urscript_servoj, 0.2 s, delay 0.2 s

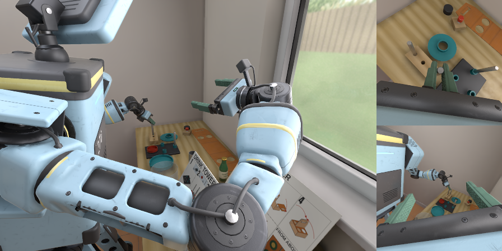R joints 81 34 -57 88 -28 73 -90, 415 -45 496, -44 89 -7, 81 43 40, 110. L joints -23 36 41 120 -146 70 23, 298 607 159, 55 34 -77, 53 -85 0, 12. Torso joints 516. Base. Camera 192 -586 641, 26 88 -40, 96 -29 -1
servoj([1.4063, 0.6021, -1.0004, 1.5332, -0.4819, 1.2775, -1.5730]) # right
rq_move(0) # right
servoj([-0.4018, 0.6329, 0.7148, 2.0989, -2.5459, 1.2291, 0.3994]) # left
rq_move(228) # left
set_torso([0.516])
set_base([0.000, 0.000, 0.0000])

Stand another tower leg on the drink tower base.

servoj([-0.4990, 0.5778, 0.6464, 2.2727, -2.5311, 1.1901, 0.3523]) # left
rq_move(255) # left
set_base([0.000, 0.000, -0.0001])
